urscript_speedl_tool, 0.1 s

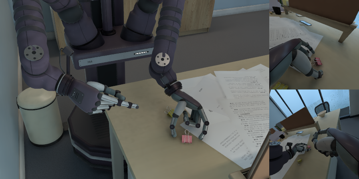R -43 468 630, 77 46 44, 49 0 -87, 0, tips 34 89 105, 29 118 140, 6 32 67, -9 29 61, -21 30 56. L 177 616 618, -9 73 -67, -99 0 13, 46, tips 15 1 139, 15 -85 140, 7 -34 74, -9 -35 64, -22 -33 58. Camera 633, 0 57 82, 100 0 0

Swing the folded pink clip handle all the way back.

speedl(in_tool([0.000, 0.000, 0.000, 0.00, 0.00, 0.00]), a=5) # right
rq_move(255) # right
set_thumb([0.000, 0.000, 0.000]) # right
set_index([0.000, 0.000, 0.000]) # right
set_middle([0.000, 0.000, 0.000]) # right
set_ring([0.000, 0.000, 0.000]) # right
set_little([0.000, 0.000, 0.000]) # right
speedl(in_tool([0.046, 0.002, -0.112, 0.00, 0.00, 0.00]), a=5) # left
rq_move(151) # left
set_thumb([0.000, -0.010, 0.001]) # left
set_index([0.000, 0.000, 0.000]) # left
set_middle([0.000, 0.000, 0.000]) # left
set_ring([0.000, 0.009, 0.010]) # left
set_little([0.000, 0.000, 0.000]) # left
